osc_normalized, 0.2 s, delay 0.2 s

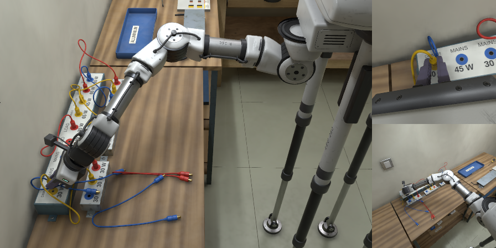R 931 285 912, 67 1 -75, 1 -100 0, 14. Base. Camera 516 976 1804, 3 -73 -69, -100 -4 -1

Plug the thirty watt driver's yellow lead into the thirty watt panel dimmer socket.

[-0.006, 0.018, -0.012, 0.000, 0.000, 0.000, 1.00, 0.000, 0.000, 0.000]
